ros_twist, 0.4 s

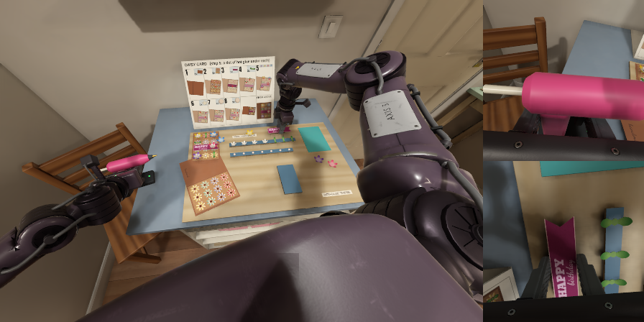R 592 -432 32, 1 0 -100, -96 28 -1, 33. L 529 206 136, 83 -3 -55, -4 -100 0, 47. Base. Head -23 55. Camera 123 -28 596, 53 -22 -82, -38 -92 0

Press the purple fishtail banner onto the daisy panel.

right_twist: {linear: {x: -0.054, y: 0.123, z: 0.045}, angular: {x: 0.01, y: 0.02, z: -0.41}}
right_gripper: {position: 0.027}
left_twist: {linear: {x: 0.000, y: 0.000, z: 0.000}, angular: {x: 0.00, y: 0.00, z: 0.00}}
left_gripper: {position: 0.046}
cmd_vel: {linear: {x: 0.000, y: 0.000}, angular: {z: 0.000}}
head: {pan: 0.00, tilt: 0.00}
